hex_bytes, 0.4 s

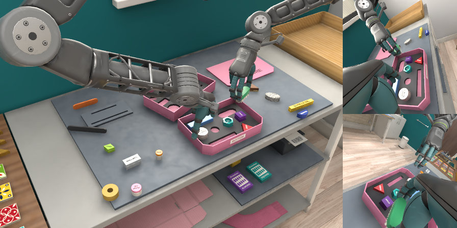R 239 701 959, 6 100 -5, -60 -1 -80, 64, tips 15 6 124, 24 85 126, 6 85 125, -10 43 56. L 91 672 763, 0 100 0, -47 0 -89, 96, tips 15 9 124, 24 -103 125, 7 -103 125, -10 -40 66. Base. Camera 1560, 0 64 77, 100 0 0

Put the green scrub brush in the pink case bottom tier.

6F89B99BC7B8826BAB7CB800800800800800800800800800800800800800800800800800800000800800800800800800800800800800800800800800800
